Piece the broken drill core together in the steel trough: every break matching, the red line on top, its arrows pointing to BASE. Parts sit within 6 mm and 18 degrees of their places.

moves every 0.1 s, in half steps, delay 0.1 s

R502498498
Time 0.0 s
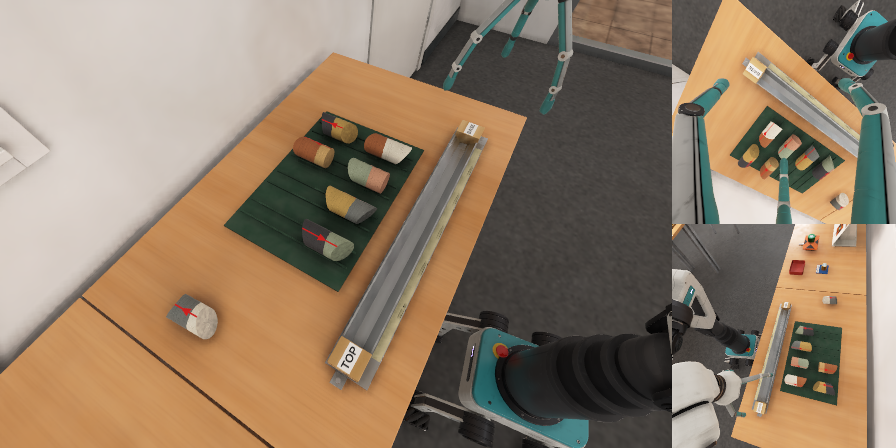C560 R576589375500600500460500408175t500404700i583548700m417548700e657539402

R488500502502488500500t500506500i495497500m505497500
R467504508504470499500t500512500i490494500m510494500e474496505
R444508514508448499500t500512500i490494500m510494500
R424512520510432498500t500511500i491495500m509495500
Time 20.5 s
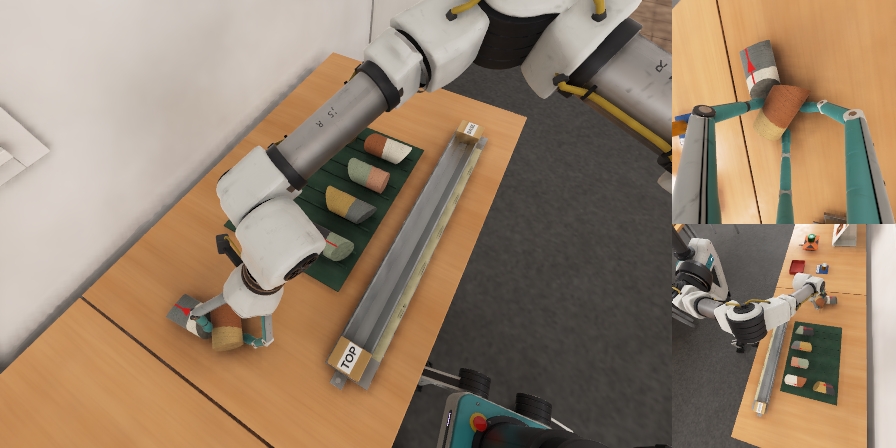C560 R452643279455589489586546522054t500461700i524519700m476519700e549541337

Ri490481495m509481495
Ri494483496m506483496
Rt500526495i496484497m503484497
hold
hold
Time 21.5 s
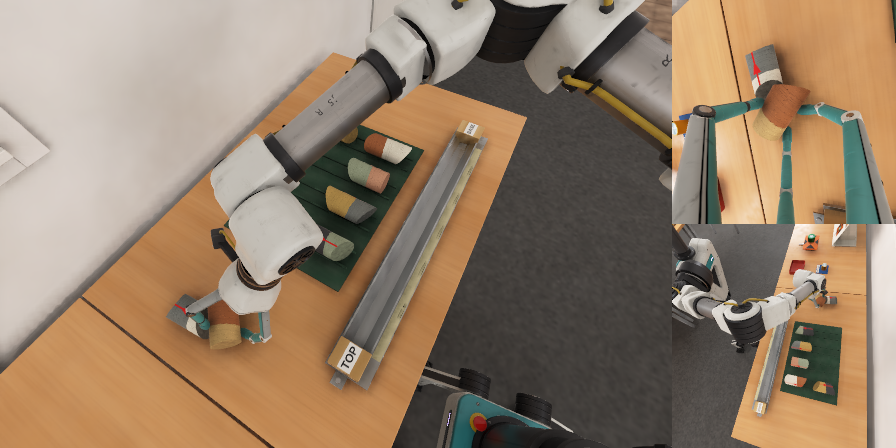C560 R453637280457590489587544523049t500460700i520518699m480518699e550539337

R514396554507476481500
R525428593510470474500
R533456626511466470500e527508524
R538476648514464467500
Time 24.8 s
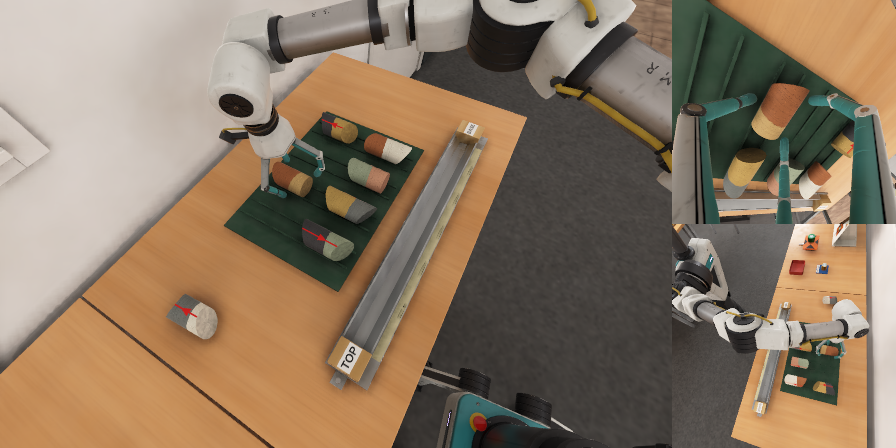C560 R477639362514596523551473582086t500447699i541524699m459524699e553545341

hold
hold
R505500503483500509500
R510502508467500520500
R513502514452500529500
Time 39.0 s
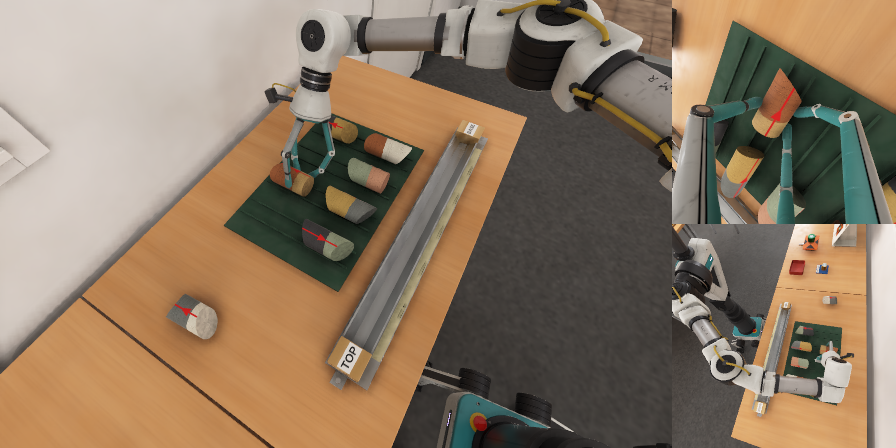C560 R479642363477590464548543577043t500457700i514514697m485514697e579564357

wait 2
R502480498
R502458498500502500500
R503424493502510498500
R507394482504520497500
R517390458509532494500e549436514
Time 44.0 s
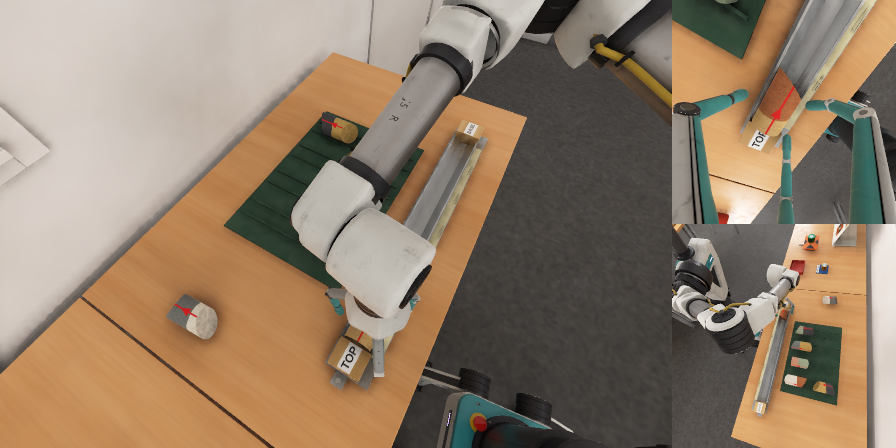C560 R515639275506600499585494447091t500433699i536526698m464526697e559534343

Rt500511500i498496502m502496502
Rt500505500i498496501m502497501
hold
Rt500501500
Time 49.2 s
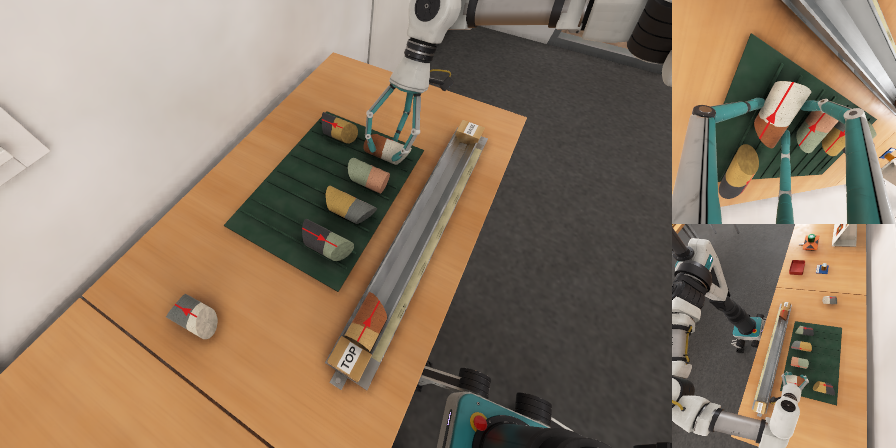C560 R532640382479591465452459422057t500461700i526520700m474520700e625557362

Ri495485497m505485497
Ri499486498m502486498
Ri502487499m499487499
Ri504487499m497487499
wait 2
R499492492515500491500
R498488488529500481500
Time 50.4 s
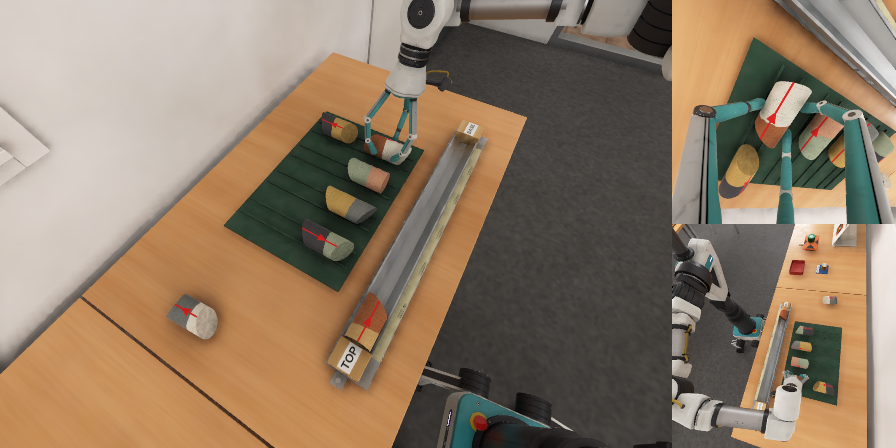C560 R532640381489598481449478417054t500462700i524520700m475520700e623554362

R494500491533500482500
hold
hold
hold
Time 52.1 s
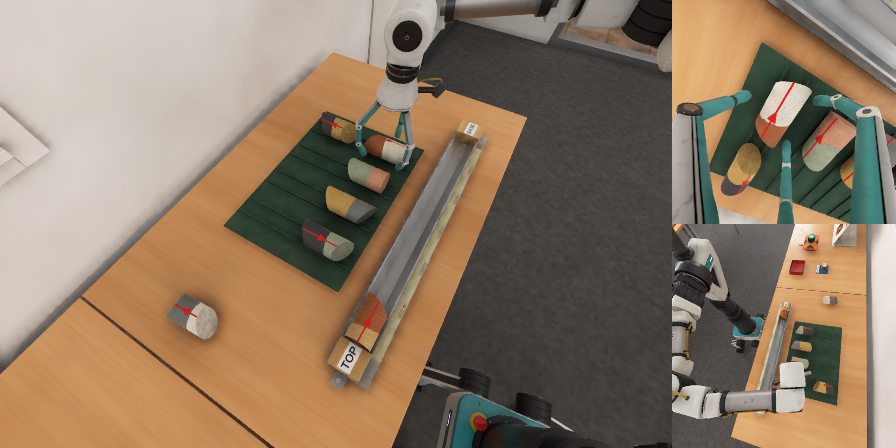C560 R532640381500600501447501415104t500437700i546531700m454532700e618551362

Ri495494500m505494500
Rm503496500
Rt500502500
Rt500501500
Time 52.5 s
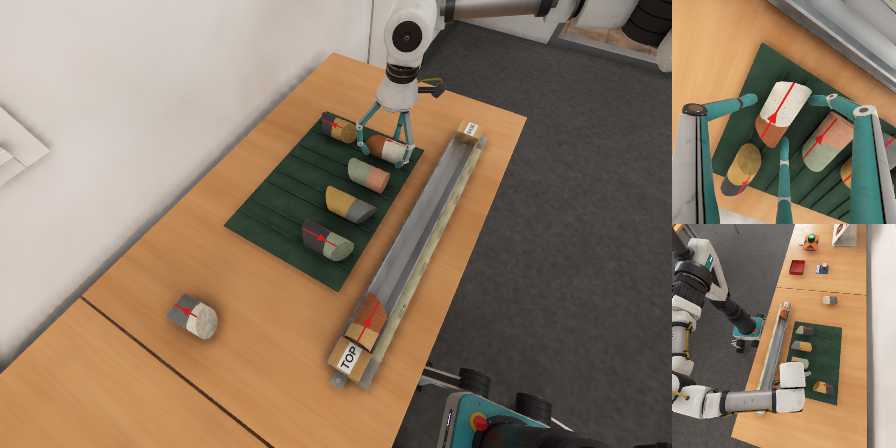C560 R532640381500600501447501415085t500448700i541524700m459524700e618551362

Ri500499500
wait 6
R502498500487500506500
R504498501474500515500
R505496503463502521500
R507496505462502525500
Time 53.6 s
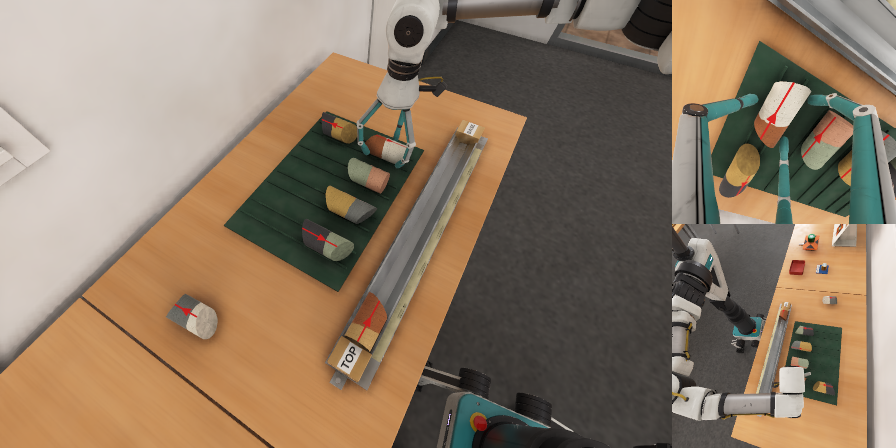C560 R532640381497600494448493415084t500449700i541524700m459524700e619552362

R505496503471500519500
R502496502482500513500
hold
hold
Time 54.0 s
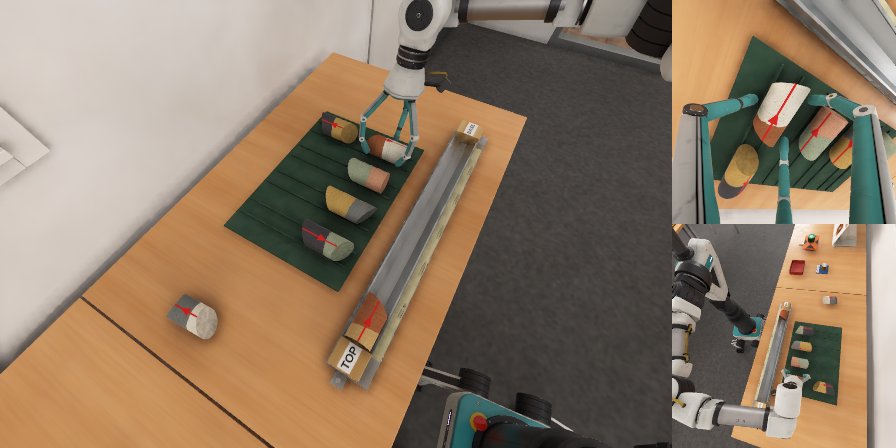C560 R531640381487597479449476418084t500449700i541524700m459524700e623555362

hold
hold
Rt500513500i490494500m512493500
Rt500517501i485492501m514492502
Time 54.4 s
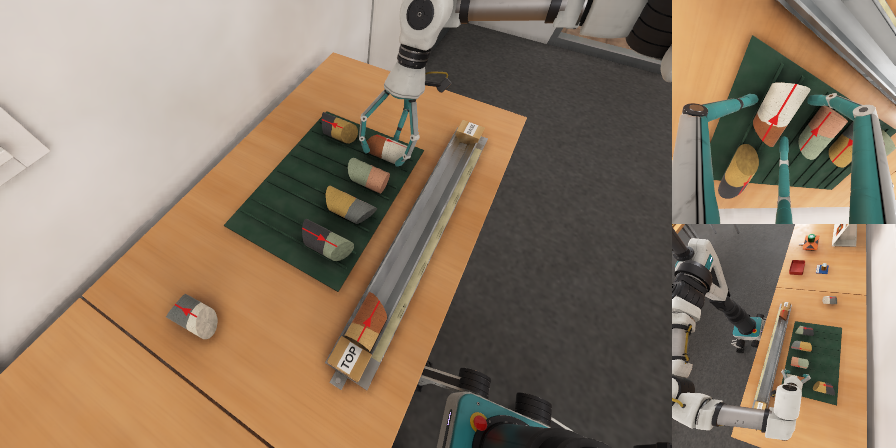C560 R531640381487597478449475418084t500449700i541523700m460523700e623555362

Rt500525497i480489498m519489498
Rt500527495i480489498m520488497
Rt500527495i478485494m520485494
Rt500525495i481481493m513484496
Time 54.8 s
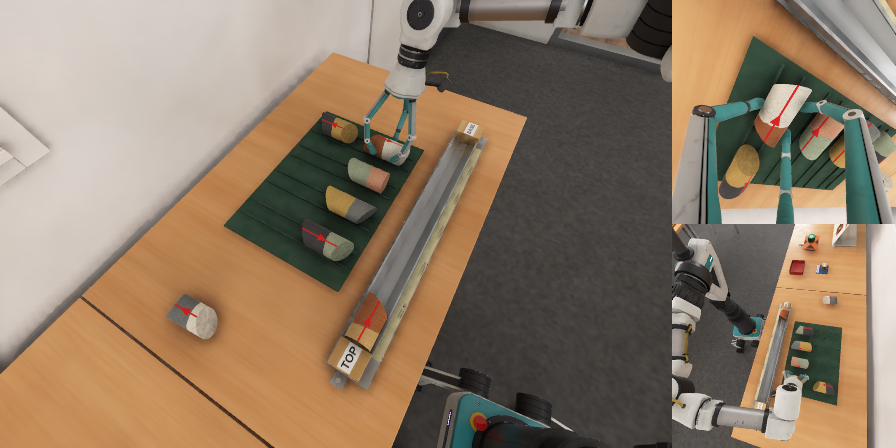C560 R532640381487597479449475418053t500461700i523519700m477519700e623555362

Ri487480494m506485497
Ri493481495m502486498
Ri495482497m499487499
Rt500526495i497482497m497487499
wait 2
R499476496
R499454494500498500500
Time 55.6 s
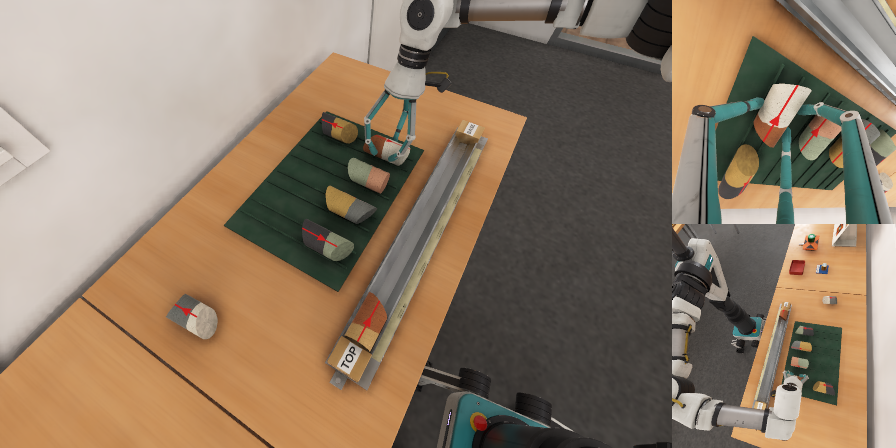C560 R532640381487597479449475418050t500460700i519517699m478518700e623555362

R500422486502490500500
R499402472504478499500
R497406440508462497500
R493428406509446496500
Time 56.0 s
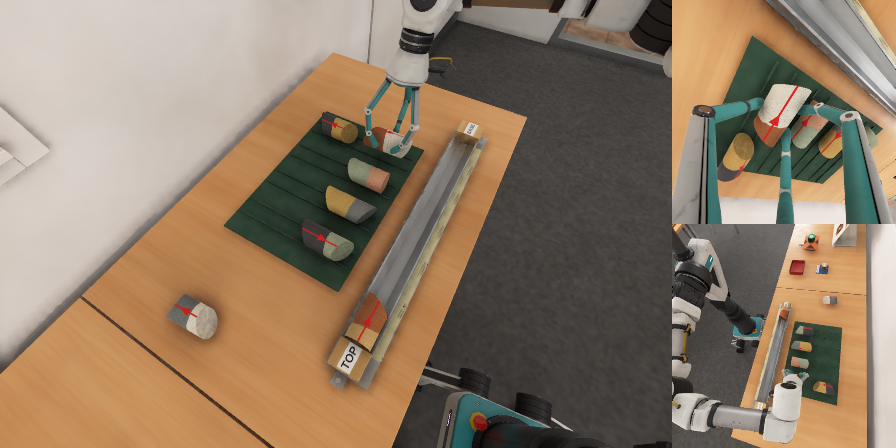C560 R531630379488597479454476415050t500460700i519518699m477518700e624554362

R491454372511432496500e482480501
R492474351511424496500e476476502
R492484341512420498500
R491490337512418498500
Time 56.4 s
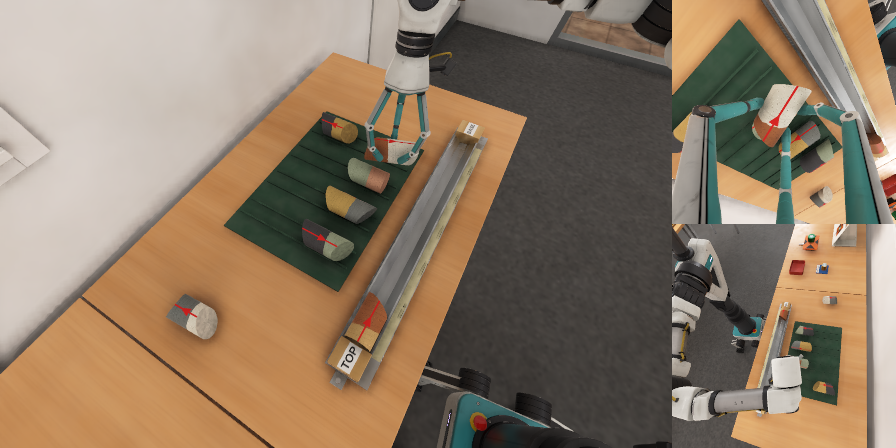C560 R531624361497598482485482403050t500460700i519518699m477518700e622551362

R493494335512418500500
R493494335513418502500
R495494332513418504500
R495494332511418504500e432470496
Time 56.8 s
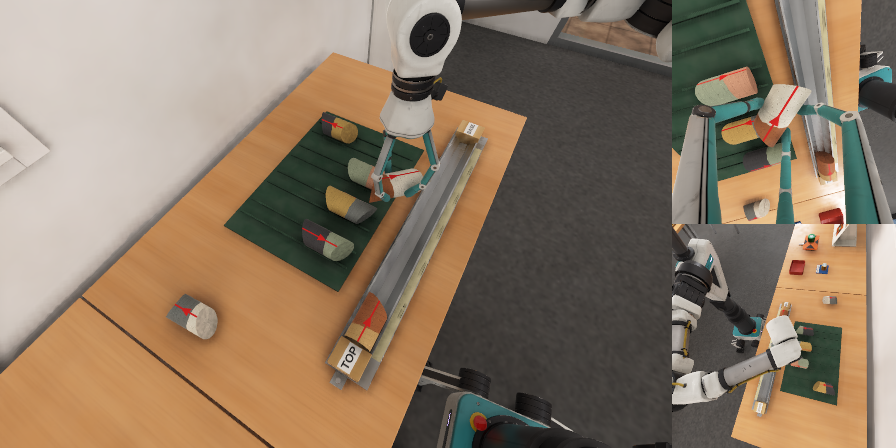C560 R530624337503599489527489404050t500460700i519518699m477518700e616547362

R495496334511418506500e422466494
R497496336509420506500e414464487
R497498348507424507500e414466485
R501500366505434507500
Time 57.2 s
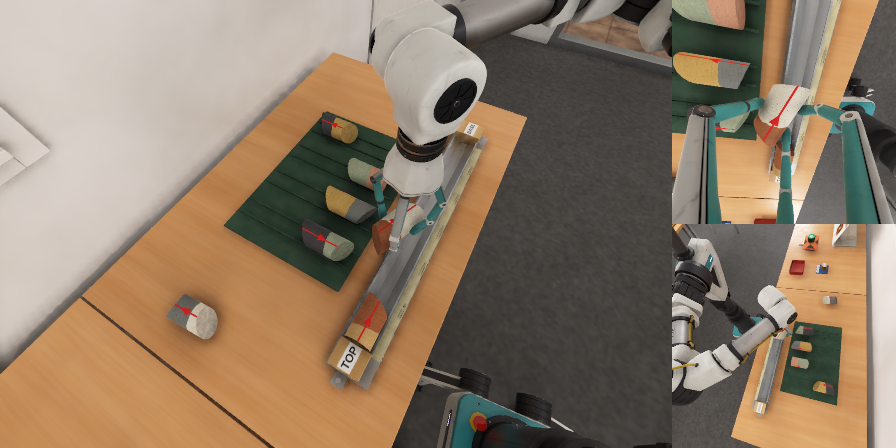C560 R529624313503600497564496424050t500460700i519518699m477518700e604542361

R500504396503448508500
R501508427503462506500
R501506457501476504500
hold
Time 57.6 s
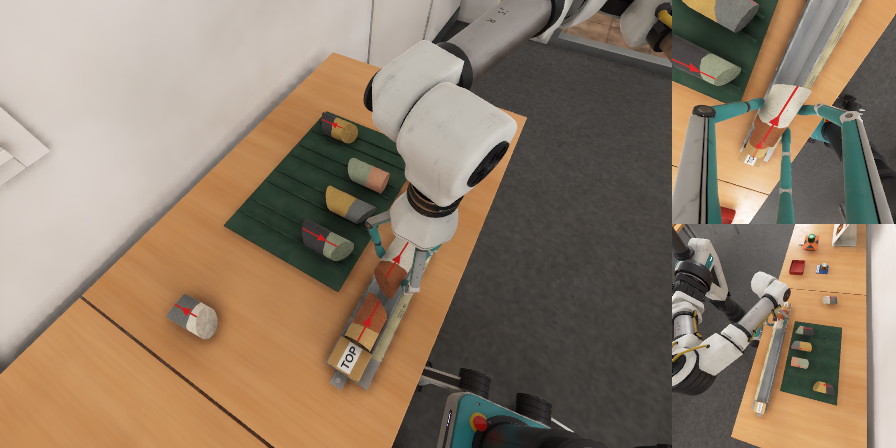C560 R528625298501600500583500444050t500460700i519518699m477518700e592538358

R502498489
hold
hold
hold
R499514496
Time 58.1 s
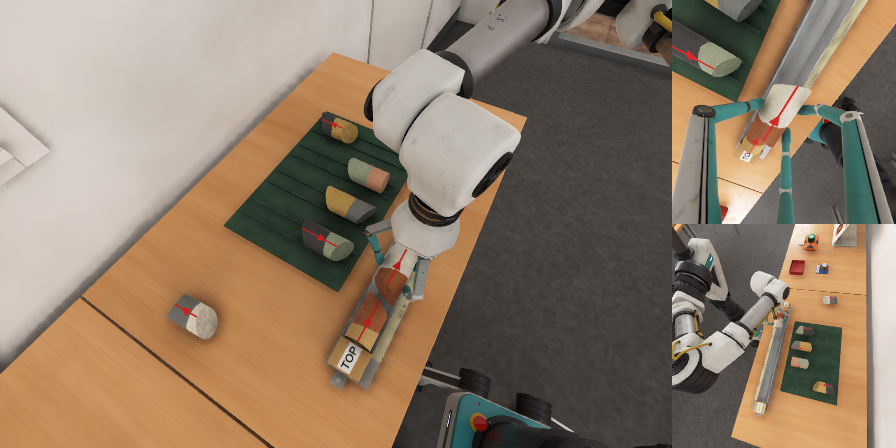C560 R528626296500600500585500447050t500460700i519518699m477518700e590538358

R497532496498500500500
R495554493
R494564491498498500500
R494560489498498500500e484524501
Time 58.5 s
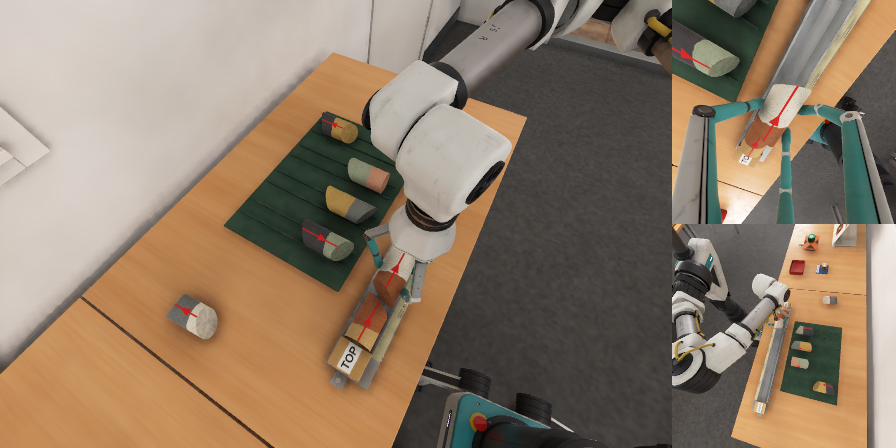C560 R528630296500600499585499447050t500460700i519518699m477518700e589540358

R496548489
R496534489
R496524491
hold
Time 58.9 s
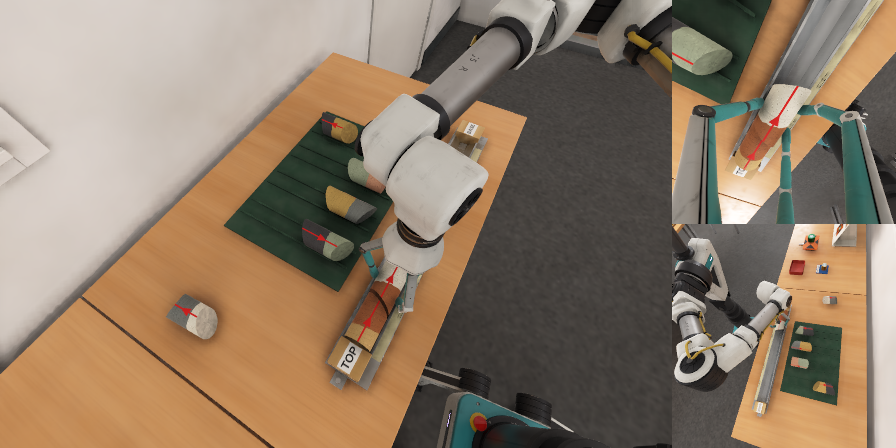C560 R527639295500600498585499448050t500460700i519518699m477518700e586543358

hold
R501498496
hold
hold
Rt500477499i517510500m483510500
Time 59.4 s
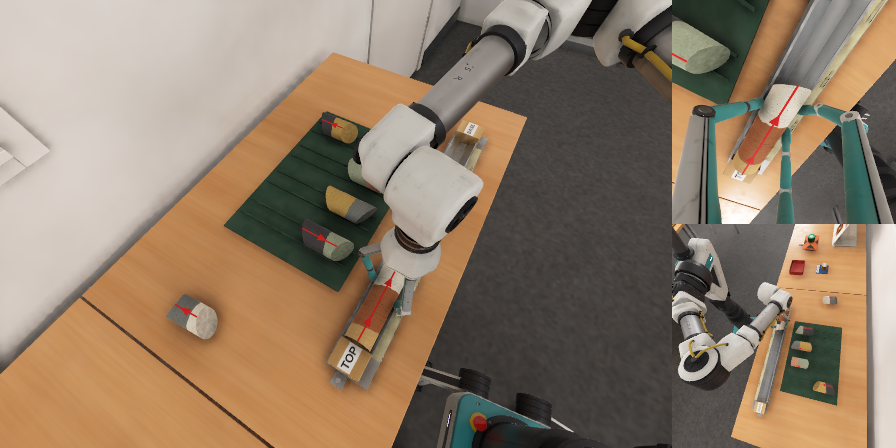C560 R527641294500600498585499448050t500460700i519518699m477518700e585544357

Rt500474499i518511500m481511500
Rt500472500i519512501m481512500
R500500498t500490499i513507499m492505499
Rt500507500i504498500m501497500
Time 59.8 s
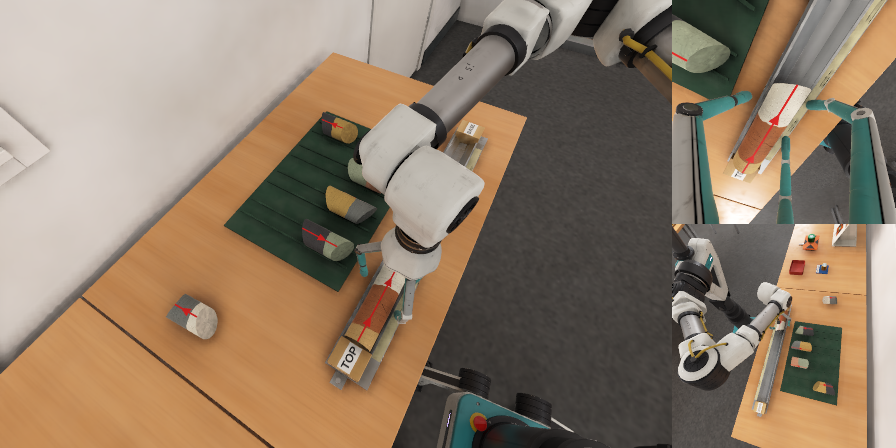C560 R527640294500600498585499448093t500435699i536528700m459528700e585544357

Rt500512500i500495500m504494500
Rt500510500i497494500
Rt500505500i498496500
hold
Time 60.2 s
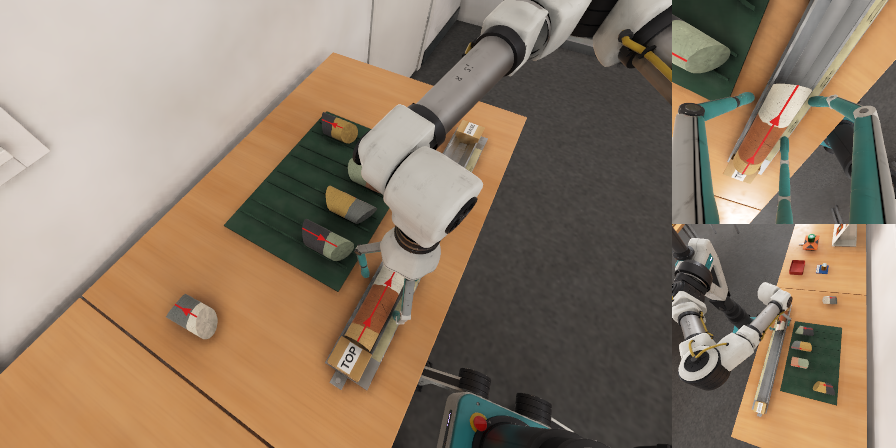C560 R526641294500600498585499448087t500444699i539525700m460524700e585544357

Rm501499499
hold
Rm500499500
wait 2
R500476498
R495452497500498500500
R479432496500490500500
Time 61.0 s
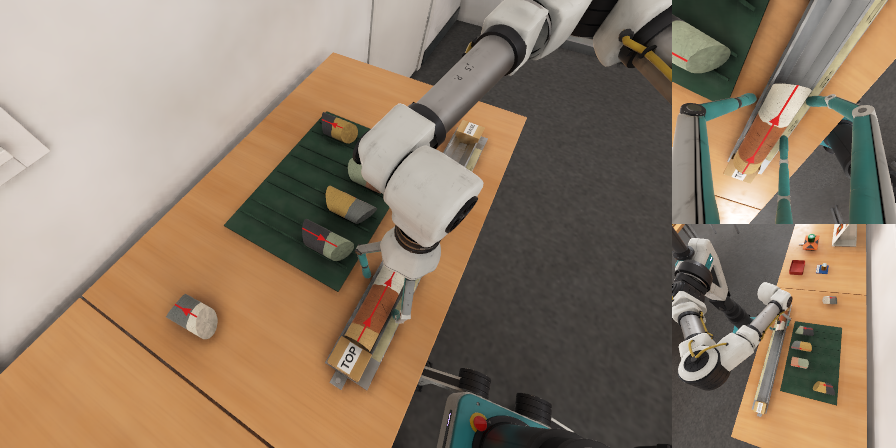C560 R526640294500600498585499448083t500446699i539523699m461522700e585544357

R455428496500478500500
R415444493502458500500e445476477
R381464491502440500500e414480464
R356482487502426500500
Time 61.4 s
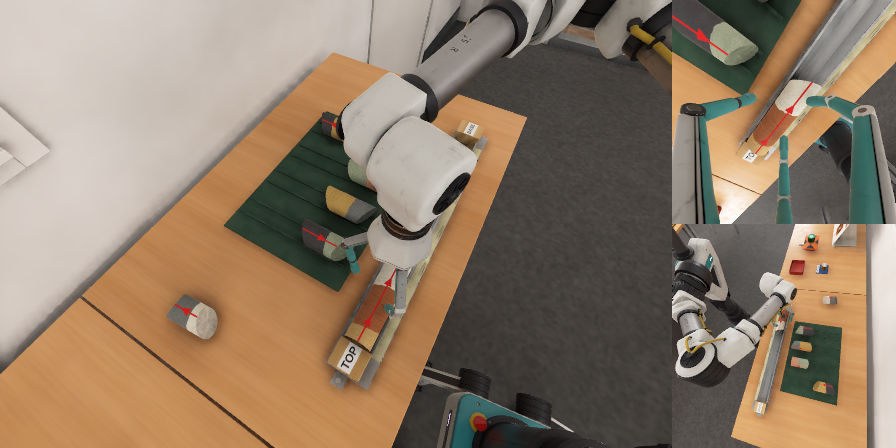C560 R519630294500600498591499459083t500446699i539523699m461522700e582540356

R341492486500420502500
R337496484500416502500
R335498485501416504500
R335498485501416504500
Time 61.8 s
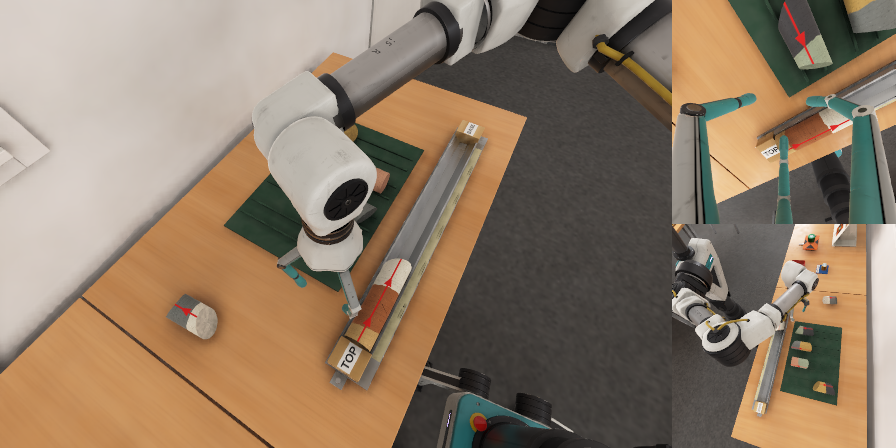C560 R495629292502600499600498499083t500446699i539523699m461522700e565540348

R335498485501416504500e390522420
R333496487501414504500
R333498487501414504500
R333498487501414504500
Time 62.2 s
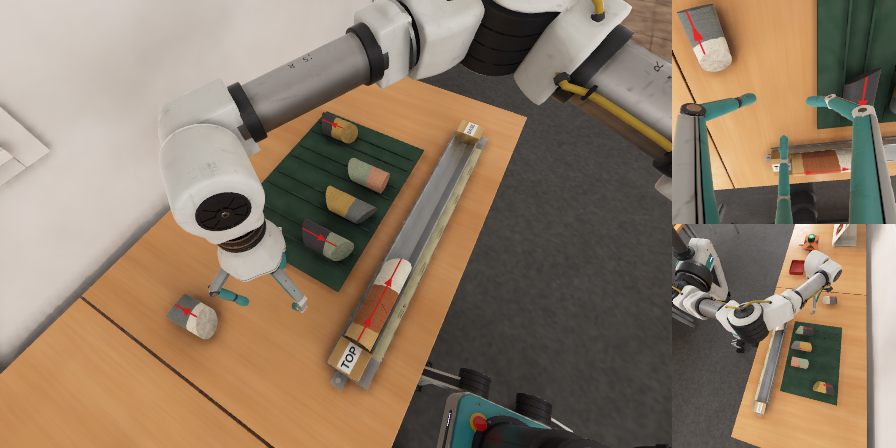C560 R470629290502600499591499542083t500446699i539523699m461522700e548543336

R337498486501416504500
R350500488501422504500
R368500489501430504500
R399504492501446504500
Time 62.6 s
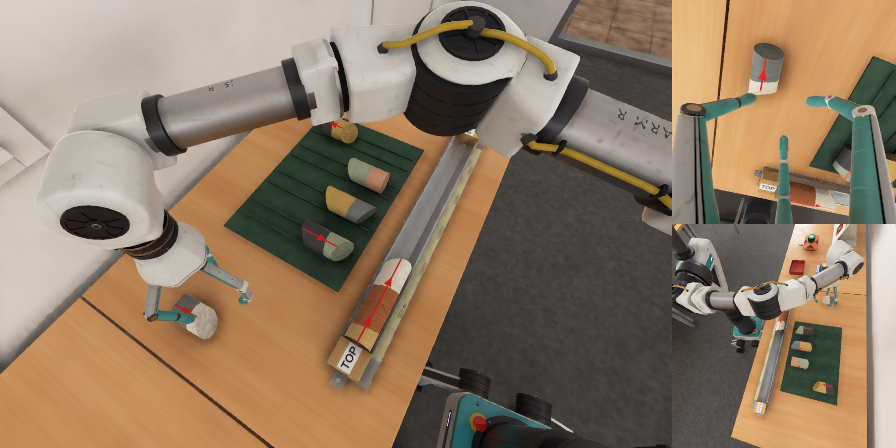C560 R445629288502600499565500576083t500446699i539523699m461522700e532549318

R430508494501460504500
R461506497503476504500
hold
hold
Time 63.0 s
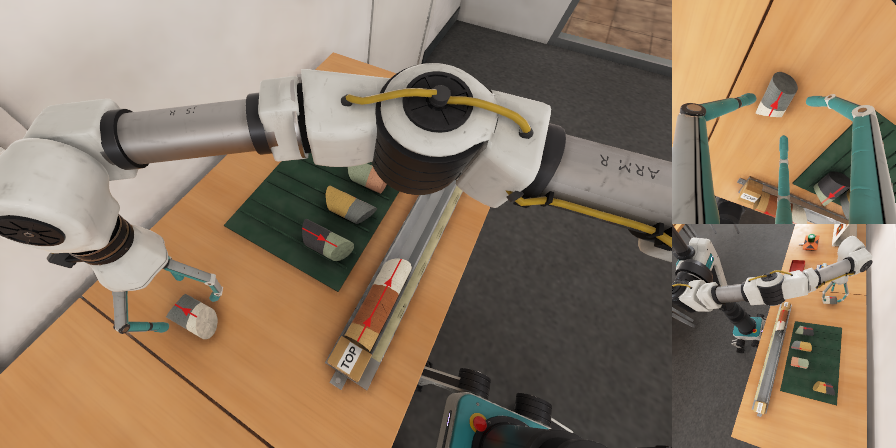C560 R434630288501600499548501588083t500446699i539523699m461522700e523554303

hold
R502498498
hold
R502502498
R502516498
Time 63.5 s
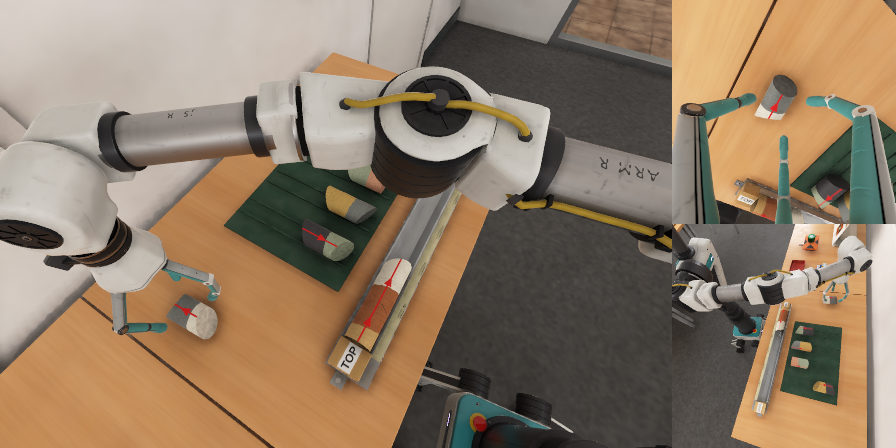C560 R434630288500600500546500589083t500446699i539523699m461522700e522554302

R502532498
R502550498
R504556497498500500500
R503552495
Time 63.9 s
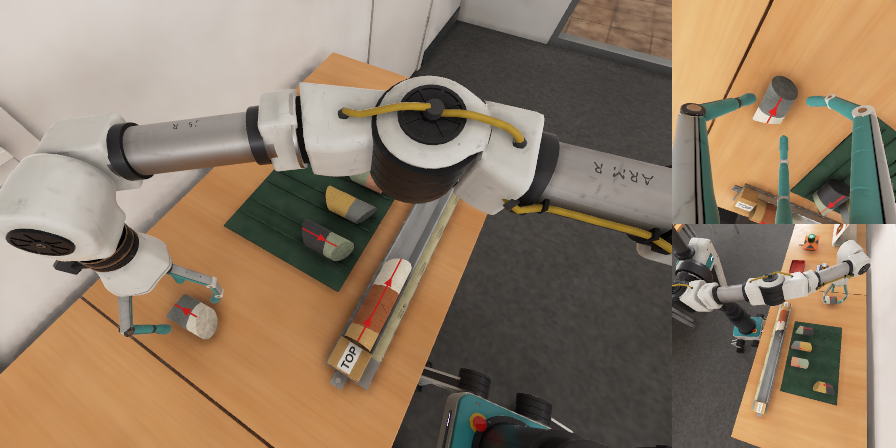C560 R433635288500600500547500589083t500446699i539523699m461522700e522556302

R503540495
R503526495
hold
R502504498
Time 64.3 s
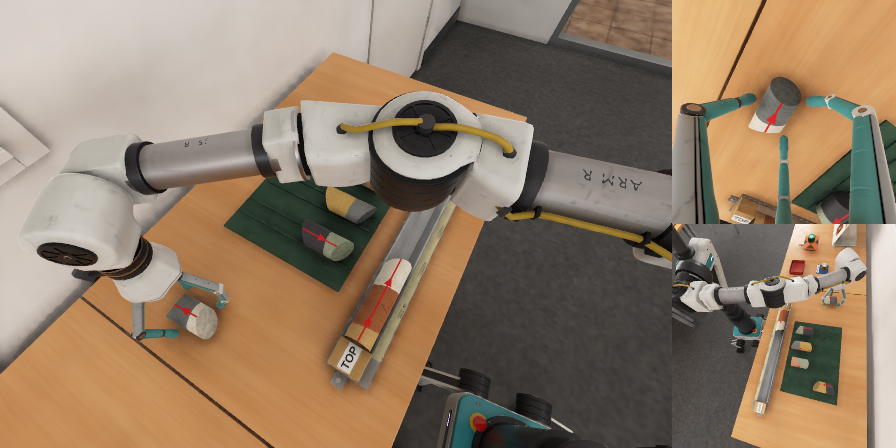C560 R434642288500600499546501589083t500446699i539523699m461522700e522560302

hold
hold
Rt500514500i490494500m510494500
Rt500518501i487492502m514492502
Rt500525498i479488497m522488497
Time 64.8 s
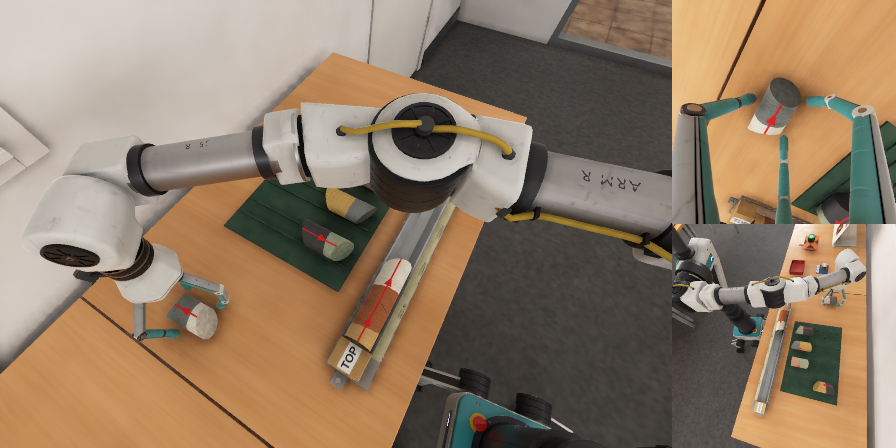C560 R433642288500600499546501589079t500449699i537522700m463521700e522561302

Rt500527495i479488496m522488495
Rt500527494i478485493m522485493
Rt500526495i481481492m519480492
Ri485478493m515475492
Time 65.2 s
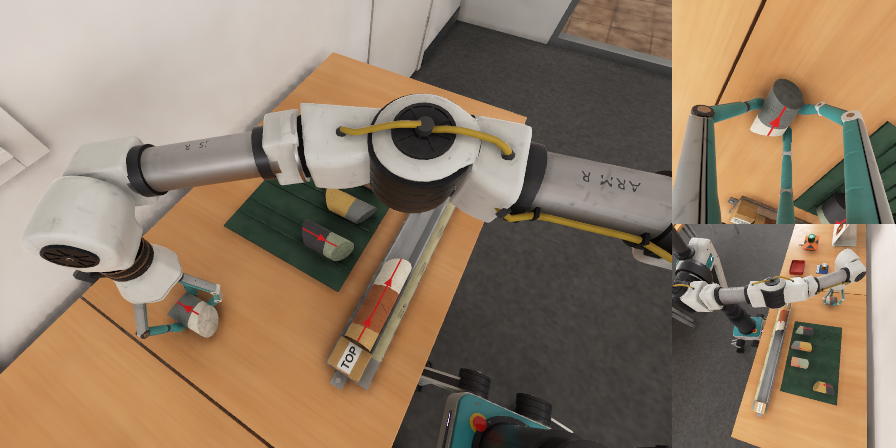C560 R433643287500600499546501589049t500460699i519518699m481518699e522561302

Ri489479494m511476493
Ri492480495m509478494
Rt500528495i493482496m508480495
hold
hold
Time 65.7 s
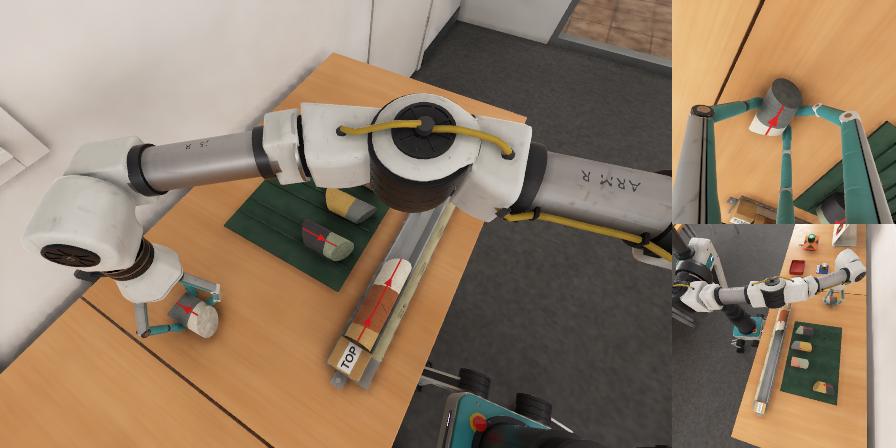C560 R433643288500600499546501589046t500458700i517516698m483516698e522561302

R502476498
R504452497500502500500
R510418498500510502500
R523396502500518502500
R550400509500530500500
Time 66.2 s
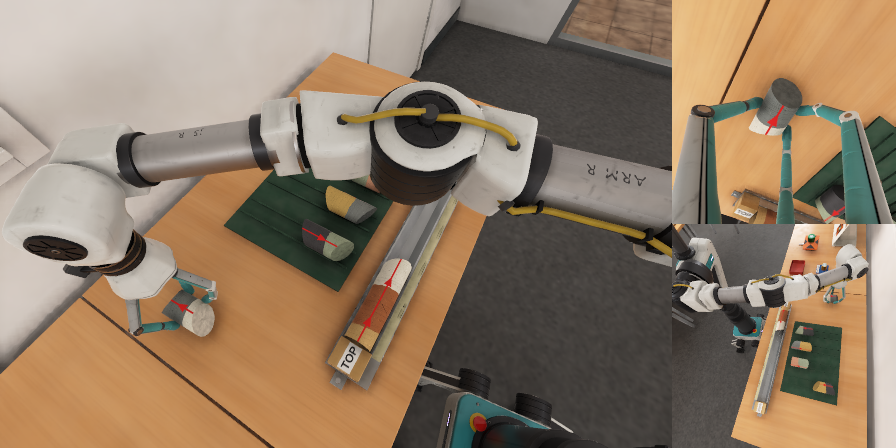C560 R434636288500600499548501588046t500458700i517516698m483515698e523558302

R578418519500540500500
R615446528500552500500
R640470536500560500500e599452637
R659484539500566500500
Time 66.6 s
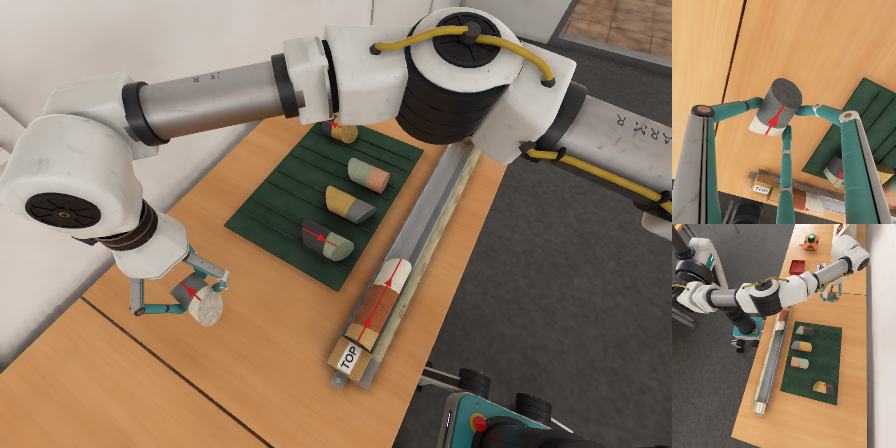C560 R445625291499600500565501576046t500458700i517516698m483515698e530548315

R667492539498568498500
R669496539498570498500
R670496541498570498500
R670498541500570498500
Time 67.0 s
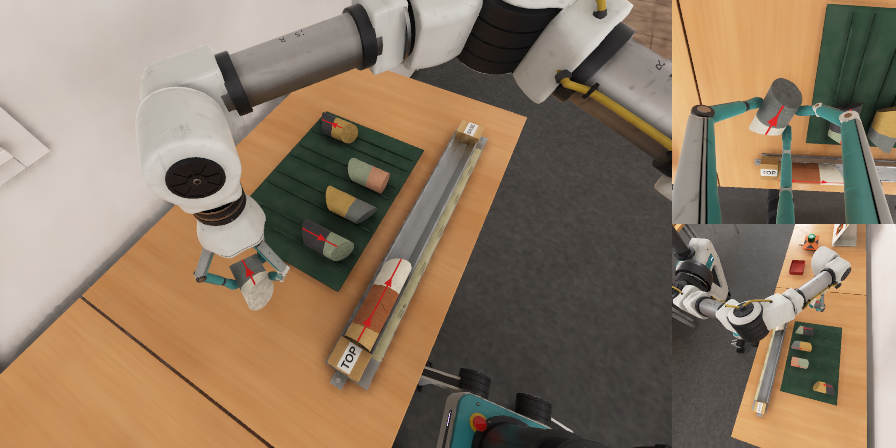C560 R469624297498600500587502548046t500458700i517516698m483515698e548542336

R670496541500570498500e635488584
R669496539500570498500e642492576
R667496539500570498500e644498568
R667498539500570498500e647506559
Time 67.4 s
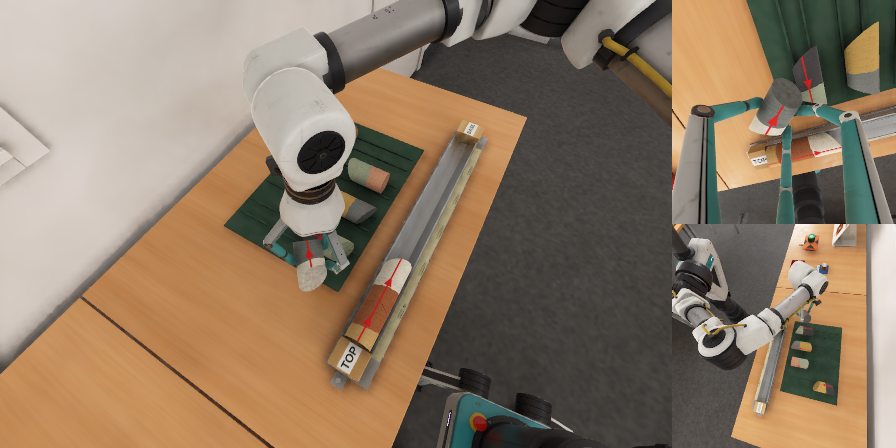C560 R494624304498600501599502514046t500458700i517516698m483515698e568540350

R667498539500568498500e653514552
R666496542500568498500e665522546
R661496538500566498500e665530536
R648498535500560498500e653536526
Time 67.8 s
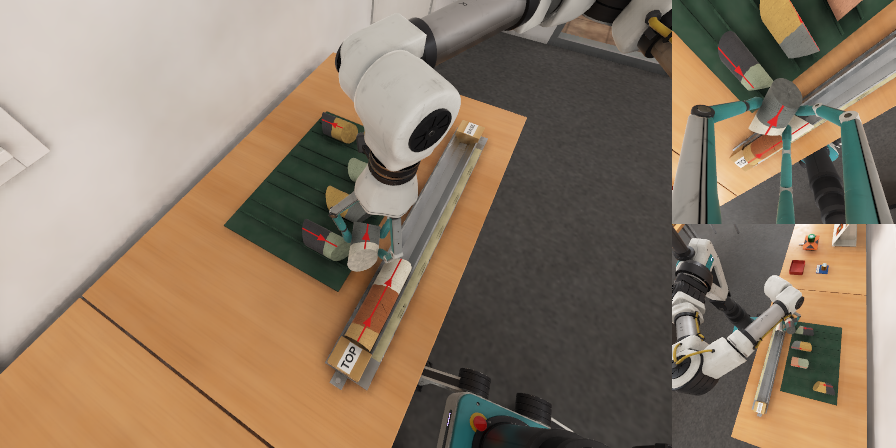C560 R519624311498600501598502478046t500458700i517516698m483515698e591541359

R627502528500552498500e637538516
R595506520500540498500e605534508
R565508513500530498500
R538508506
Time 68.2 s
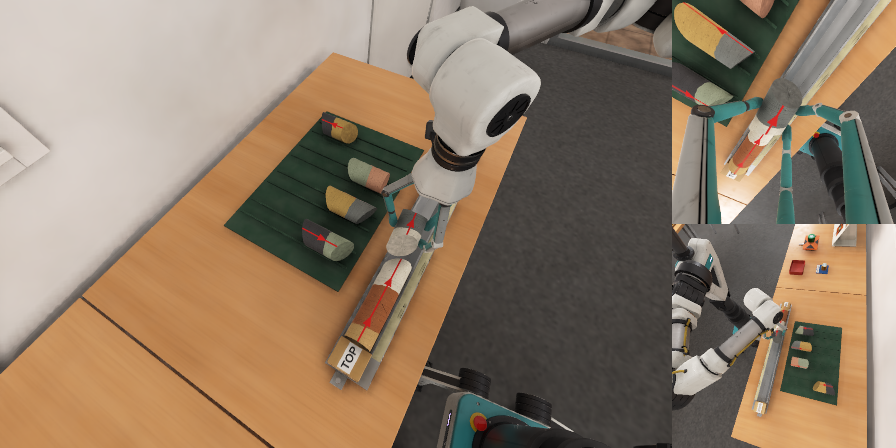C560 R538625316498600501588502453046t500458700i517516698m483515698e613546362

hold
hold
hold
hold
R497512492
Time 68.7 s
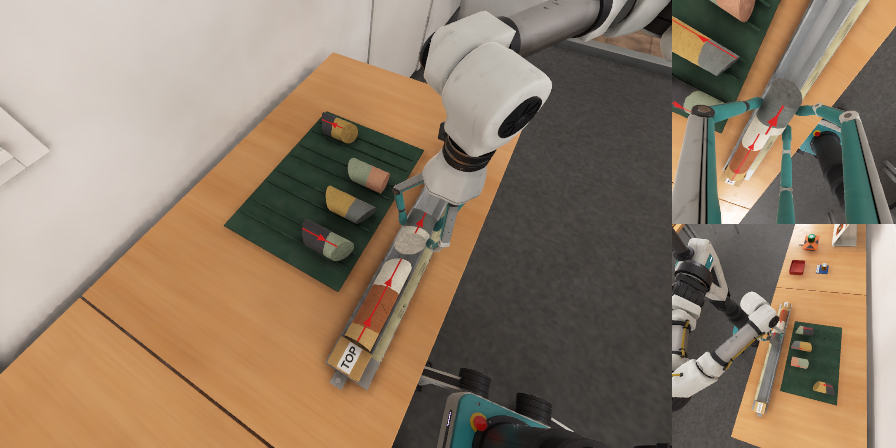C560 R542626317499600501586501448046t500458700i517516698m483515698e617548362

R492532487500502498500
R486552480
R483562475
R483558475500500498500
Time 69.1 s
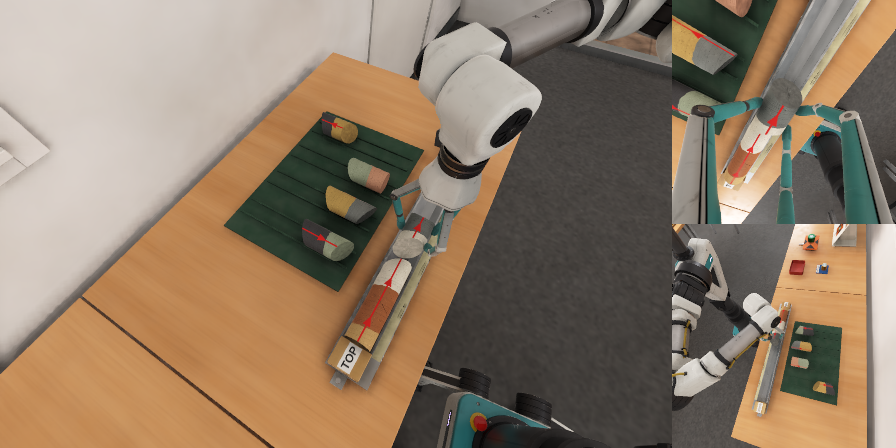C560 R541630316500600501585500448046t500458700i517516698m483515698e615548362

R488548476
R490534479
R493524483
R496512487
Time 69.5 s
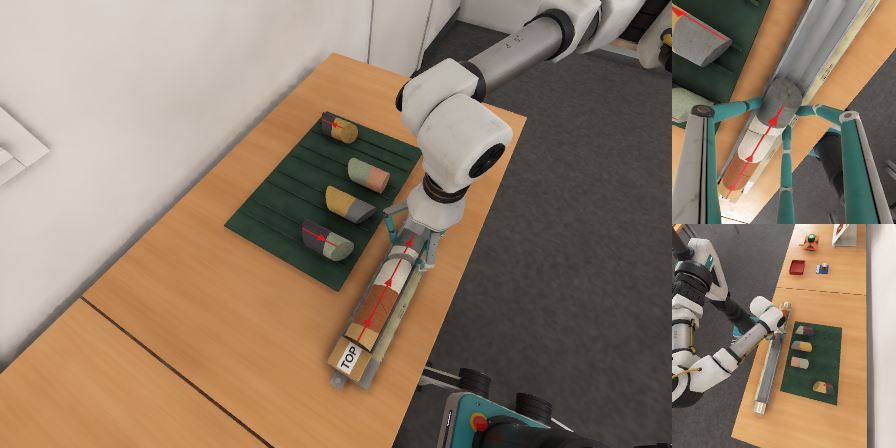C560 R538639312502600500585499448046t500458700i517516698m483515698e608549362

hold
R499498496500500502500
Re506496499
hold
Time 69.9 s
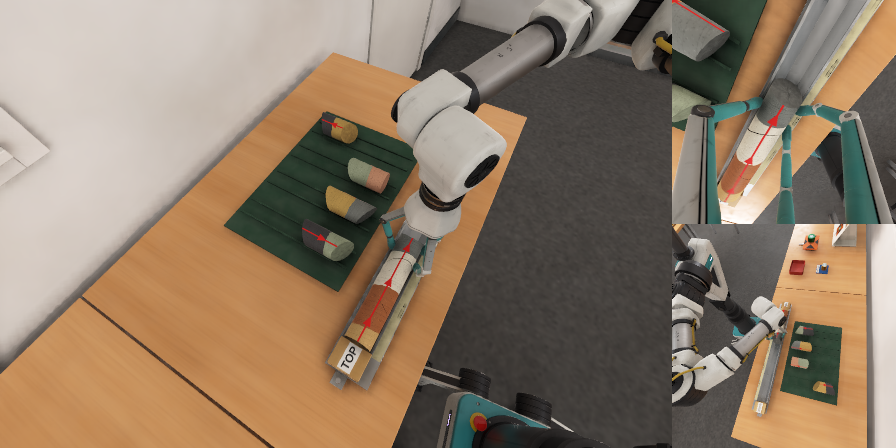C560 R538641311501600500585499448046t500458700i517516698m483515698e606550362

hold
hold
R501496496
Rt500492500i512507500m488507500
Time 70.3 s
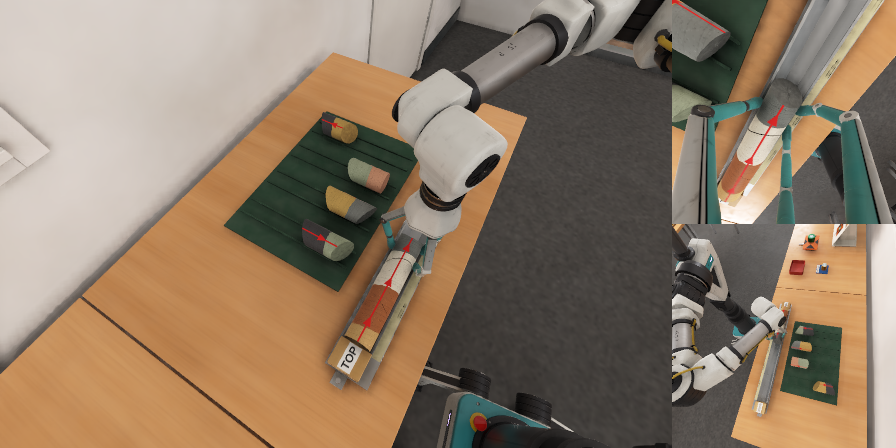C560 R538641311501600500585499448046t500458700i517516698m483515698e607549362

Rt500477499i517510501m483510501
Rt500475499i518510501m482511501
R500498498500500500500t500484499i519510500m481510500
R500500498t500505500i511503500m489503500
